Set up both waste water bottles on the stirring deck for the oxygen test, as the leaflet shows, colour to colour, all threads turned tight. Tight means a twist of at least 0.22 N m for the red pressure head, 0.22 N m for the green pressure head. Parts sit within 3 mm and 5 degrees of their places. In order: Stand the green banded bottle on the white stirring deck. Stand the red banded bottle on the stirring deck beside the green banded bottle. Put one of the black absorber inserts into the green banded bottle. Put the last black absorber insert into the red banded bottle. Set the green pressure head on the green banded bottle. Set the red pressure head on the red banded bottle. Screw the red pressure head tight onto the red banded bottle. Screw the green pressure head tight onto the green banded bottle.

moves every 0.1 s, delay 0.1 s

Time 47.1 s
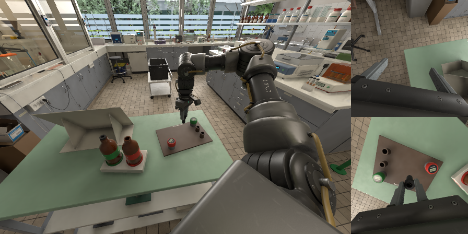C539 R509608384500600501442500419026e565524365 L316572281462592509524500597110e373507221 E461538

R457479473e465477495
R457479472e465482495
R456480472e464484494
R456481473e462483491
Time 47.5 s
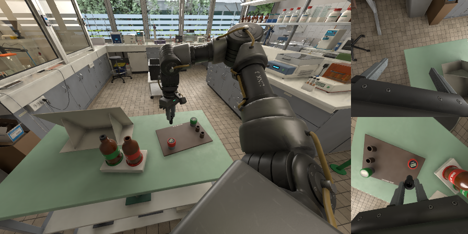C539 R491599372500600501442501419026e550515362 L317572281462592509524500597110e373506221 E461538

R456482473e460478486
R456483472e460478484
R456484471e460484484
R456485471e460490484
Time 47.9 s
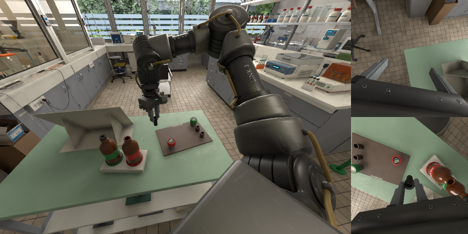C539 R472592360500600500442501419026e532507356 L317572281462592509524500597110e373507221 E461538

R455487472e460493483
R455489472e459494482
R459494474e462497483
R464499477e467501485
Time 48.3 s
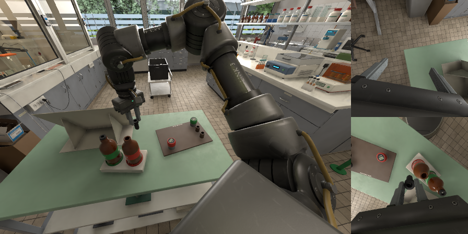C539 R455588350500600500442500419026e519505350 L317572281462592509524500597110e373507221 E461538

R476505484e477504490
R486508491
R494507497
R499504500
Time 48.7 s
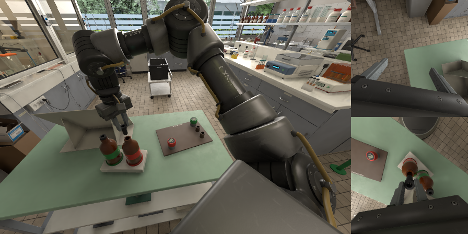C539 R446590344500600500442500419026e508506345 L317572281462592509524500597110e374507222 E461539

hold
hold
hold
R500506500
R501512500
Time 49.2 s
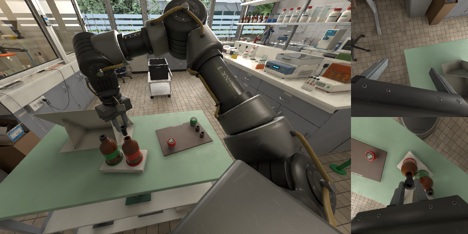C539 R446590344500600500442500419026e507507346 L317572281462592509524500597110e374506221 E461538

R501515500
R500516500
R500518500
R500519500
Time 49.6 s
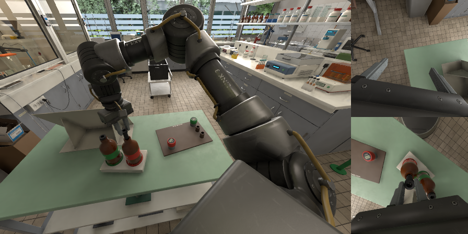C539 R446596344500600500442500419026e506510347 L317572281462592509524500597110e373506221 E461538

R500517500
R500514500
R500511500
R500507500
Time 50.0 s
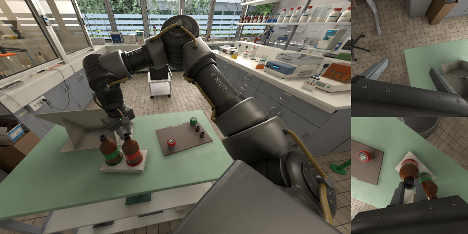C539 R446604344500600500442500419026e505515350 L317572281462592509524500597110e373506221 E461538

hold
hold
hold
R500500500500500500520
hold
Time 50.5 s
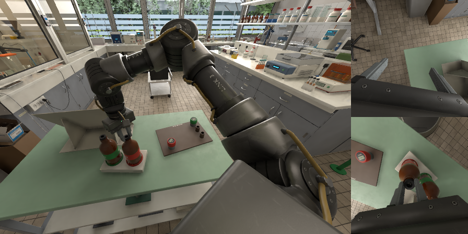C539 R446605344500600500442500419026e505516350 L317572281462592509524500597110e373506221 E461538

hold
hold
hold
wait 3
R501493500
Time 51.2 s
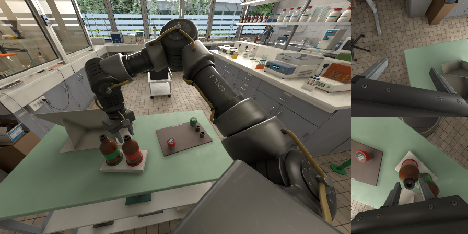C539 R446605344500600500442500419046e504516350 L317572281462592509524500597110e373506221 E461538

R502486501500500500526
R506483505500499500500
R513485511500497500500
R526490521500496500500
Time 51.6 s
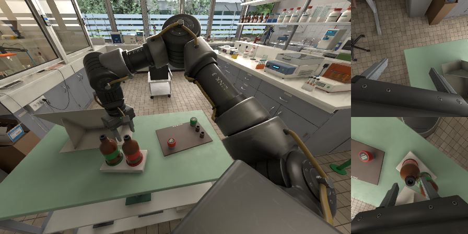C539 R447600345500600500443500418071e508512350 L317572281462592509524500597110e374506222 E461538

R536496531500494500500e537494514
R542502536499494500500e541498516
R543506536499494500500e540501515
R543508536500493500500
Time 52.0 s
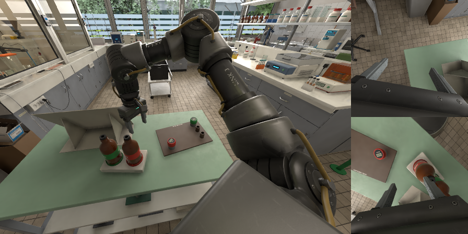C539 R462599358500600499450499414072e524511356 L317572281462592509524500597110e373507221 E461538

R542509536501493500500
R542510536501494500500
R542512535500494500500
R542513535500494500500
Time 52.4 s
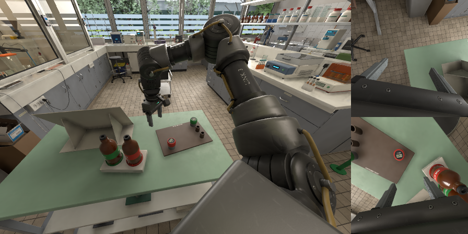C539 R478603372499600500457500410072e537514361 L317572281462592509524500597110e373507221 E461538

R541514535500494499500e532517510
R541515535501493499500
R541516535501493500500
R541516535500494500500
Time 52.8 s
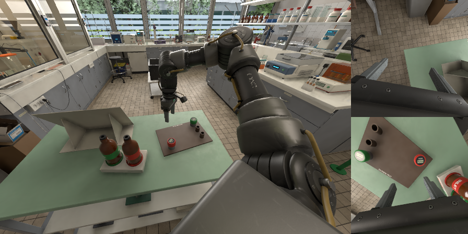C539 R496609387500600500466500406072e551520364 L316572281462592509524500597110e373507221 E461538

R541517534500494500500e523519505
R540518534500494500500e520520505
R540520534501493499500e518522505
R539521534501493499500e515522504
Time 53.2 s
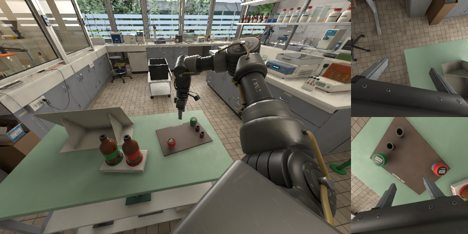C539 R513616401499600499475499403072e561528367 L317572281462592509524500597110e373507221 E461539

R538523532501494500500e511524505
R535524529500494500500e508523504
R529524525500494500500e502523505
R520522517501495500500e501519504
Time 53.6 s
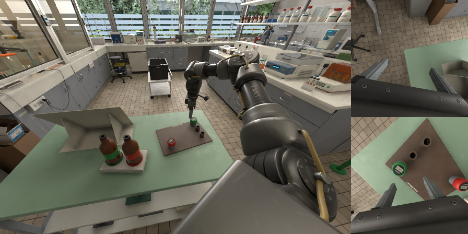C539 R529626415500600499484499401072e565537369 L317572281462592509524500597110e373506221 E461538

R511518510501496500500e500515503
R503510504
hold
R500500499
